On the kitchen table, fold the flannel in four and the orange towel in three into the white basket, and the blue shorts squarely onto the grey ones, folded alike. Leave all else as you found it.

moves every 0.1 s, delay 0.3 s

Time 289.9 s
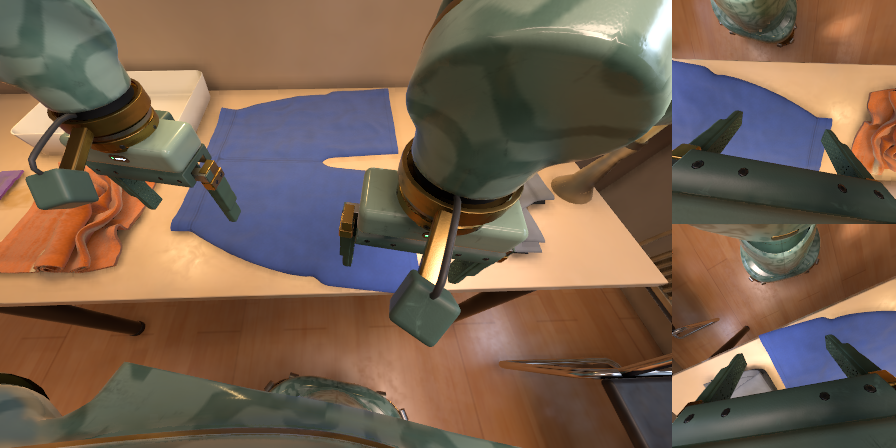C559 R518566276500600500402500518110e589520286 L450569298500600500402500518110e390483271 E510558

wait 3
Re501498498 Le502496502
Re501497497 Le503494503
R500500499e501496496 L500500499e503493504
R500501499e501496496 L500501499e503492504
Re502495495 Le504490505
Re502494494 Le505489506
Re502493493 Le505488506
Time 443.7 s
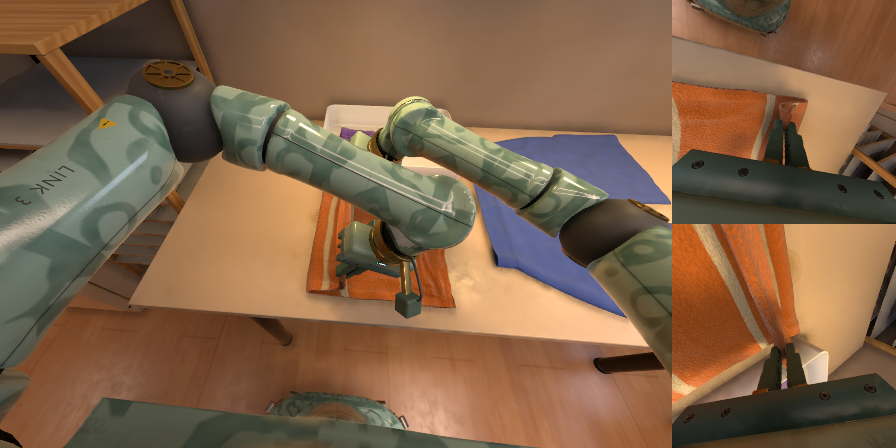C555 R508602354454582534414449507008e588564288 L502602294450586509414449507005e463534307 E505555

L500501499500500501500
hold
hold
R502498500500500500513 L502498498500500500517
R504496500500500500535 L504496498500500500539
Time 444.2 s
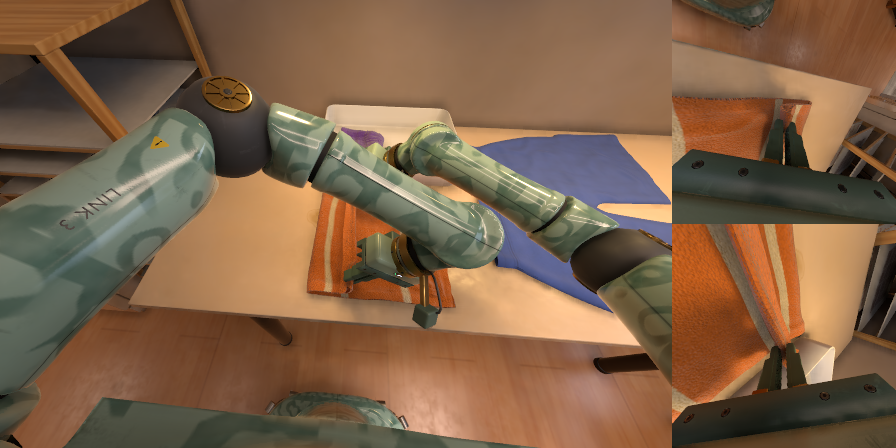C555 R511606354444575536421439507008e593570283 L505606294439579511422438507005e473535303 E505555

R505495499 L505496499
R505496499500501500522 L505496500500500500521
R505496499 L505496500
R504496499 L504496499
hold
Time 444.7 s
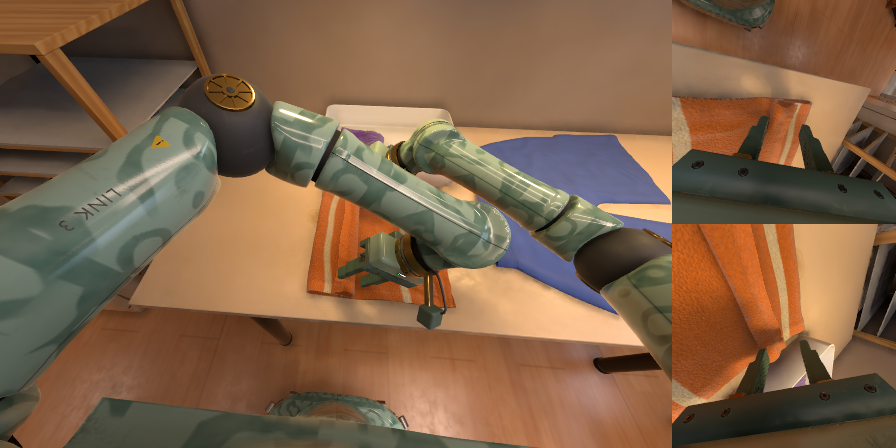C555 R512605354444575536421439507043e594570283 L507605293439579511422438507044e475534302 E505555

R501499500 L501499499
hold
hold
R496498499500499497493 L497499501500500497494
R492497498499499493481 L494498502500500493481
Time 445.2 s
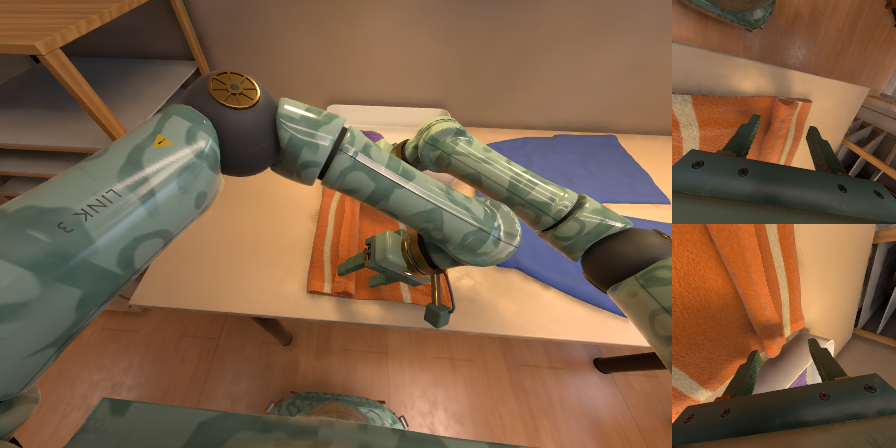C555 R514604354445575536421439507065e595569282 L508604293439579511422438507065e476533302 E505555

R487497498498499490500 L490497503499500489500e468505514
R486497497498499487468 L488496504499499487488e460508515
R486497497498500485500 L486497505499499485500
R486498497498500485482 L486499505499500485487
R487499497497499485500 L487499505500500486500
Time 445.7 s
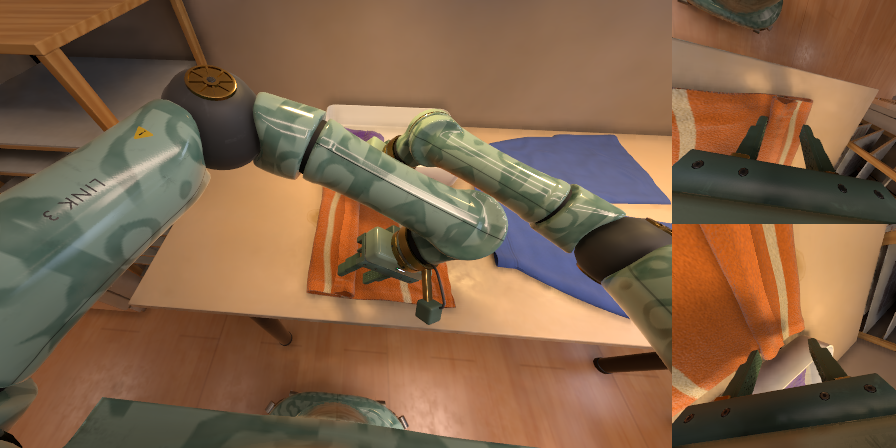C555 R511603353451580534416446507065e591566286 L506603294447584510416446508046e469534305 E505555

R487500497497499485491 L487499506500500486491
R487502496498499485500 L486501507499500485500
R487504496498500485495 L485505507499500485495e453527498
R488507496498500485500 L486509508499500486500e454532493
R490511497498500486495 L488511508499500486495
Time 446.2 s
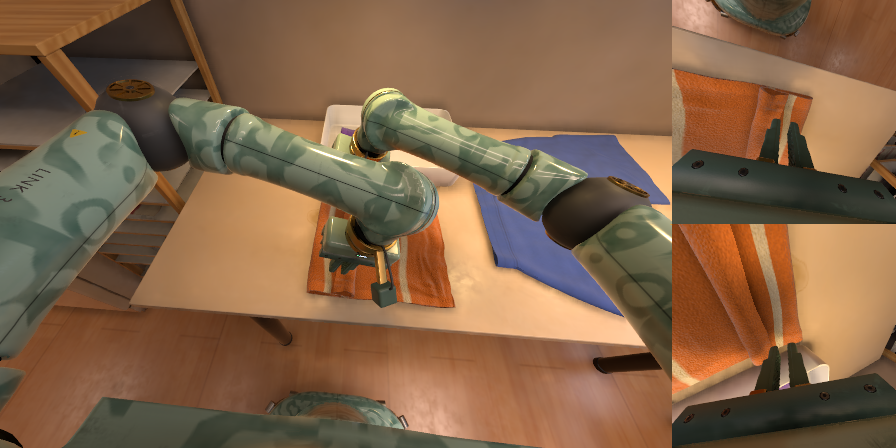C555 R504603353474592530405471508012e577557294 L499603297472596508405471508012e445540311 E505555

R494513497498500489500 L492513505499500489500
R497515498499500492500 L496516502500499493500
R500514499 L499514500
R500512500500500499500 L500511499500500499500
R500507499 L500506499
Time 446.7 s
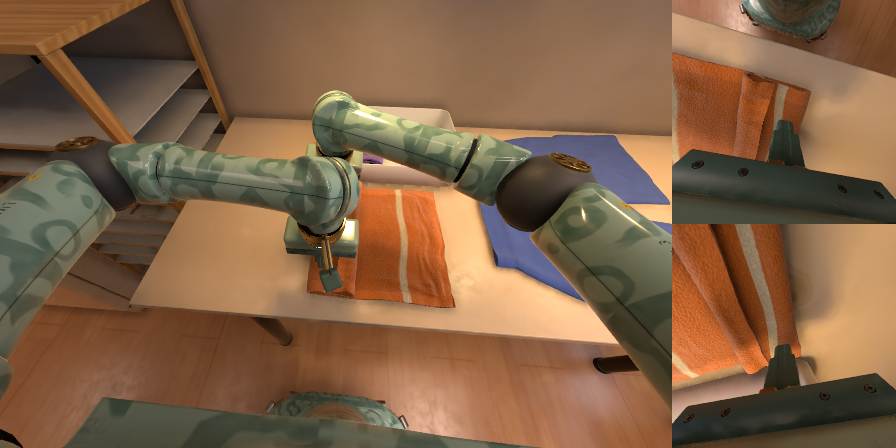C555 R499607351499597526400496508000e561553298 L494607301498600505400497509000e423555307 E505555

hold
hold
hold
R502499500 L503500500
R505499499 L506500499
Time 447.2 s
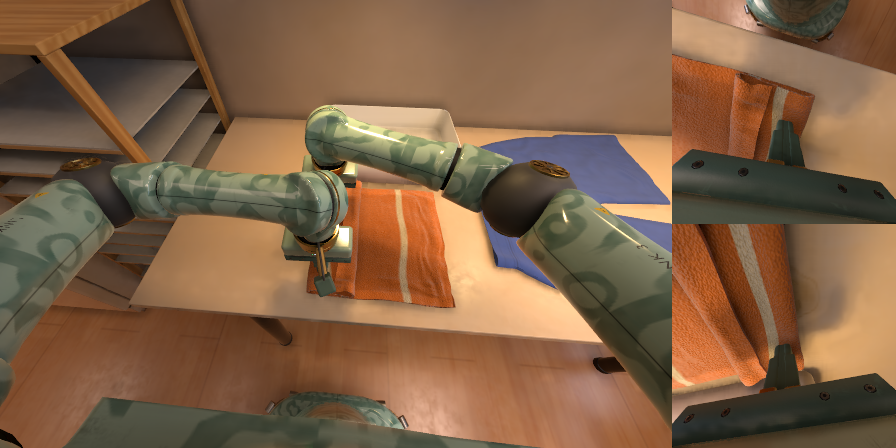C555 R499612351502597526400500508000e558555297 L493612301501600505400500509000e420560305 E505555

R509499499 L510500498
R510500498 L512499498
R511500498 L513499498
R511499498 L513500498
R512499499 L512500498e512504501
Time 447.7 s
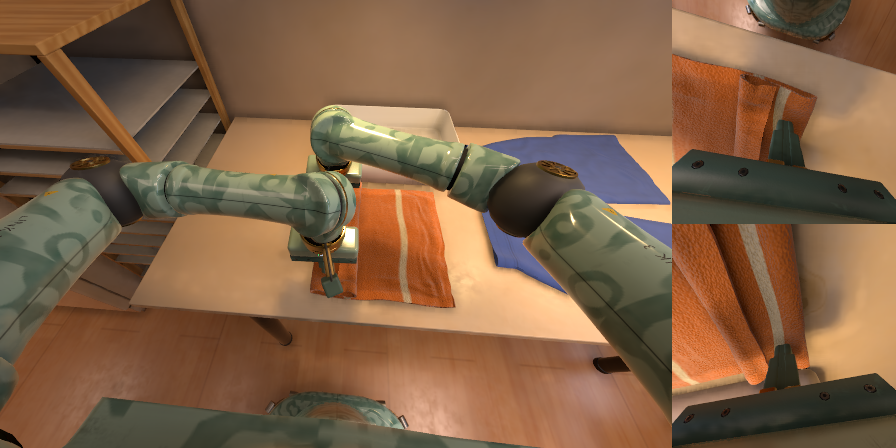C555 R501612351502597526400500508000e560555297 L496612300500600505400500509000e423560305 E505555

R511499499 L512499498
R512500499 L513499498
R512499498 L513499498
R512499498 L513500498
R511499498 L512500498
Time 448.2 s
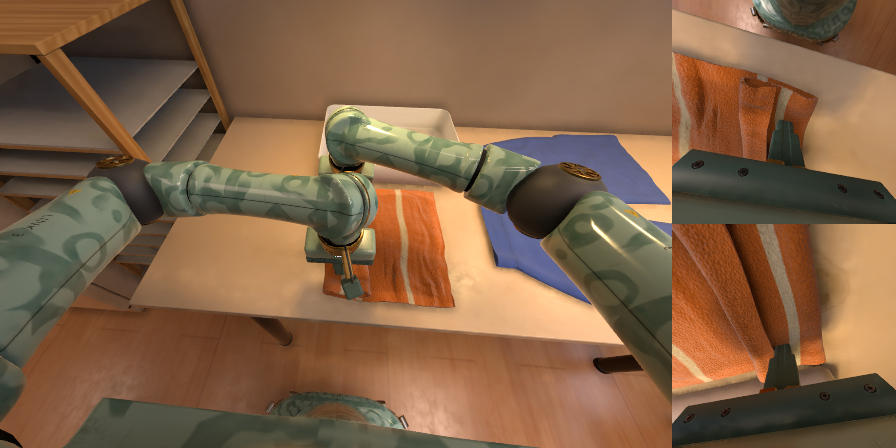C555 R508612350502597526400500508000e567555297 L503612299500600505400500509000e430560306 E505555

R512500498 L512499498
R512500498 L512499498
R513499498 L512499498
R512499498 L512499498
R513499499 L512499498
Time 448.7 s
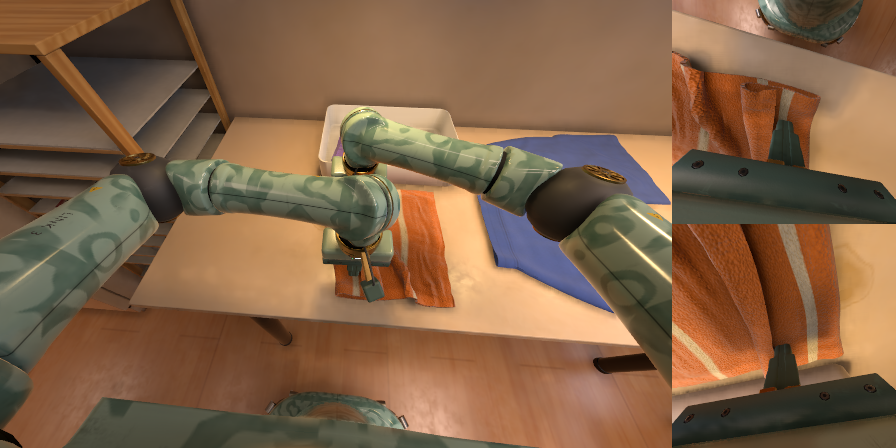C555 R514612349502597526400500508000e573556296 L510612299500600505400500509000e437560307 E505555

R512499499 L512499498e512504498
R513499498 L512499498e511504498
R512499498 L511500498
R510499499 L509500499
R507500499 L507499499
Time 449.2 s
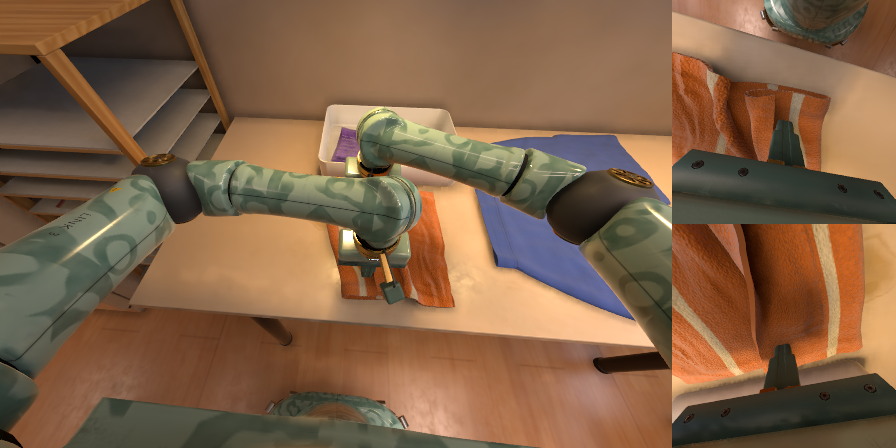C555 R521612349502597526400500508000e579556294 L516612298500600505400500509000e443560307 E505555

R504500499
hold
hold
hold
hold
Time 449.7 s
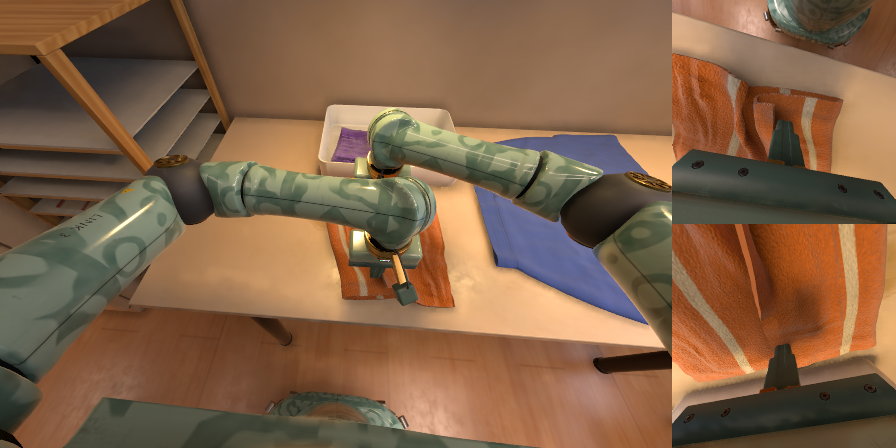C555 R525612348502597526400500508000e583556293 L520612298500600505400500509000e447560307 E505555

L500500499
L500501500
L500501500
L500501499
L500501499
L497501500
L493501501
L490501501
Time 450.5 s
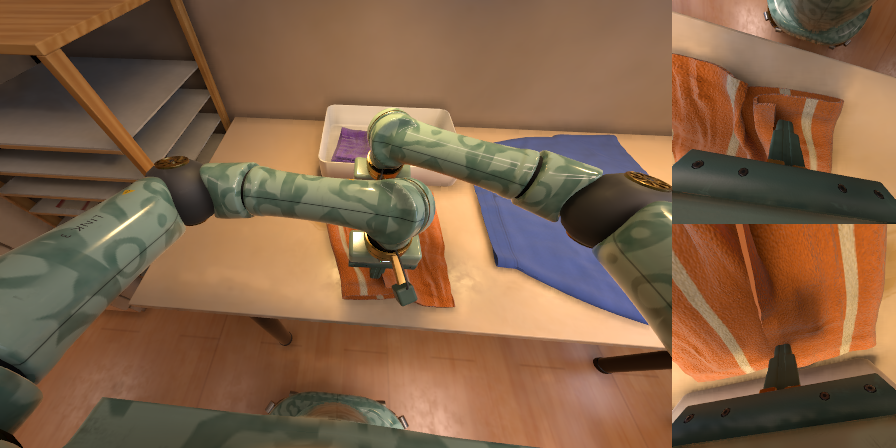C555 R525612348502597526400500508000e583556293 L520613298500600505400500509000e447560306 E505555

L490500501
L490500501
L490501501
L490501501
L490500501
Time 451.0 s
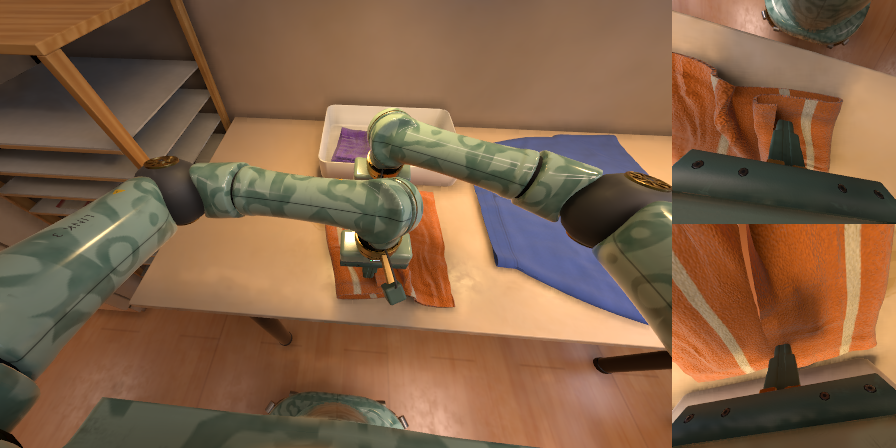C555 R525612348502597526400500508000e583556293 L516613298501600505400500509000e444561307 E505555

L490500501
L490501501
L490501501
L490500501
L490500501
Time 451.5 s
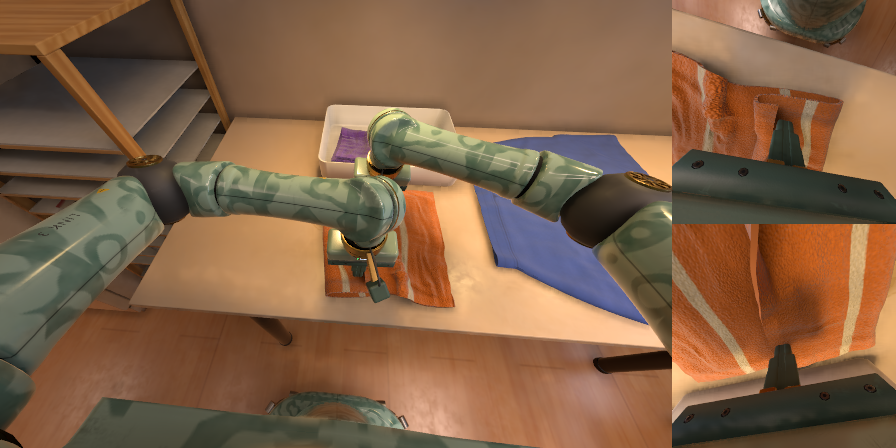C555 R525612348502597526400500508000e583556293 L510613299501600505400500509000e438560307 E505555

L490501501
L490501501
L490500501
L490500501
L490501501
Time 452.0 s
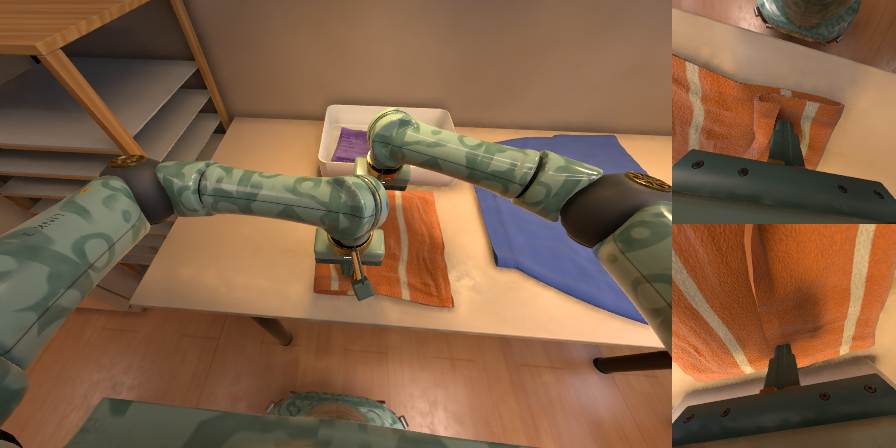C555 R525612348502597526400500508000e583556293 L505613300501600505400500509000e433560307 E505555

L493501501
hold
hold
hold
hold
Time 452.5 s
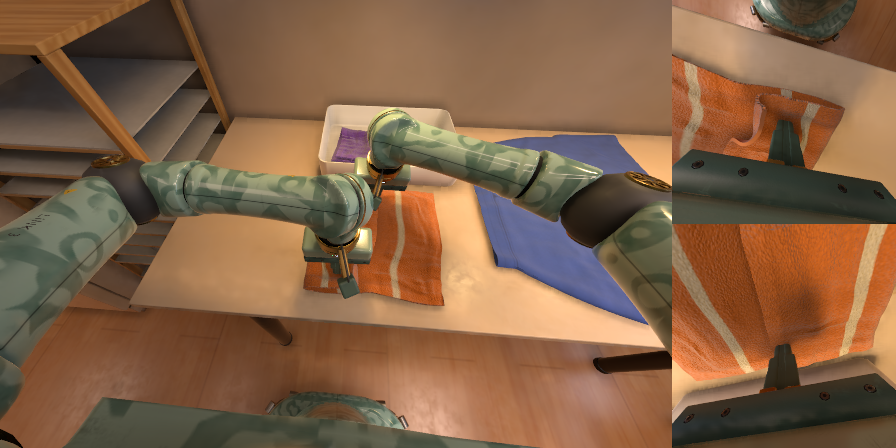C555 R525612348502597526400500508000e583556293 L501613300501600505400500509000e428560306 E505555

hold
R502495499500500500510 L500496499
R505490499 L500491500
R509484500 L501486501
R512482500500500500505 L502483502
R514484500 L502485503
R516489499500500500505 L502489504
R517493499 L504493507
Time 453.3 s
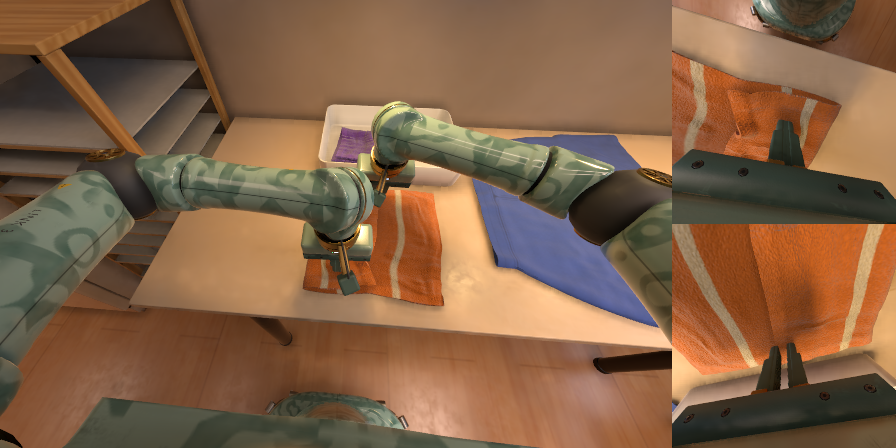C555 R527609348502597526400500508010e585554293 L501610301500600505400500509000e428557307 E505555

R518495500500500499505 L507497509
R520497500 L510499511
R522498499500500500505 L513498512
R522498499 L515498512e514504500
R522498499500500500505 L515499512
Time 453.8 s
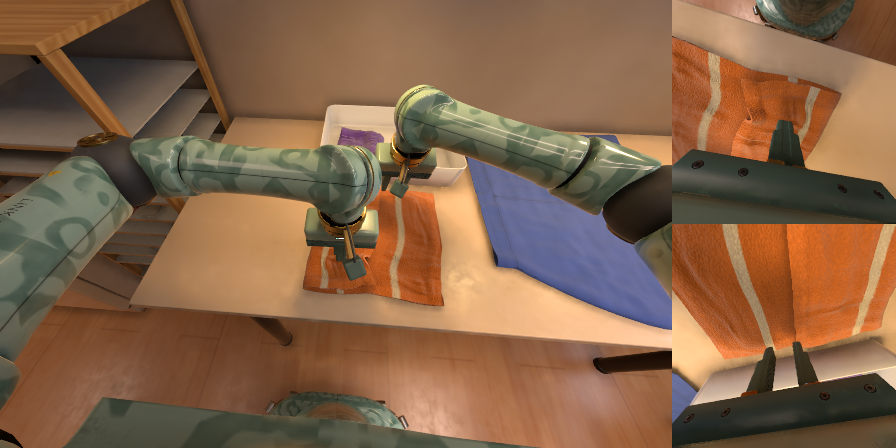C555 R535603348502597526400500508025e592551291 L503605304500600505400500509000e430553309 E505555

R521499500 L514500510
R520500500500500500508 L514501507
R519503500 L512508504
R518506501500500500503 L510515502
R513506501 L507514499
